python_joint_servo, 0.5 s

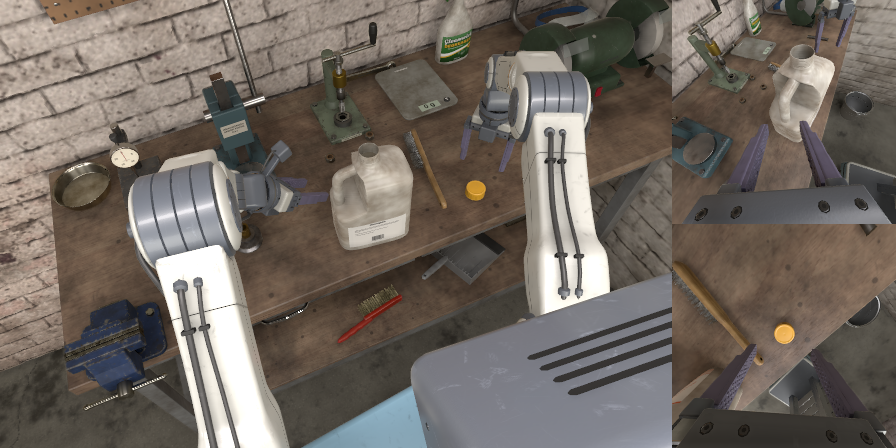R joints 32 66 61 0 53 -158, 760 -490 123, 0 0 -100, -82 -57 0, 80. L joints -13 45 99 82 36 55, 792 -84 239, 27 -67 -69, -93 -38 0, 45. Torso joints 911. Camera 212 100 991, 53 -21 -82, -46 -89 -7
right.servo_j([0.566, 1.152, 1.064, 0.002, 0.928, -2.749])
right.gripper.move(0.080)
left.servo_j([-0.233, 0.779, 1.723, 1.439, 0.634, 0.964])
left.gripper.move(0.045)
torso.move(0.911)

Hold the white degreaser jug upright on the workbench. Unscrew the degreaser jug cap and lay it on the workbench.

finish()
